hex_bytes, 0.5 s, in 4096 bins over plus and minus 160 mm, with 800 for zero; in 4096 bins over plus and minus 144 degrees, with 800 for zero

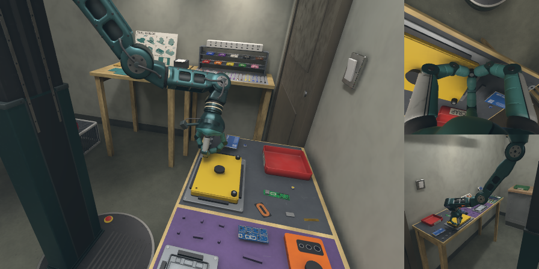R 47 434 658, -1 100 0, 27 0 96, 11, tips 0 -14 136, 12 7 136, -11 7 136. Base. Camera 1305, 3 48 88, 100 -6 0

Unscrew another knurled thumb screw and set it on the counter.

80A7FD7FF8007FF4ABFFF8008008008057F27FA800800800800800800
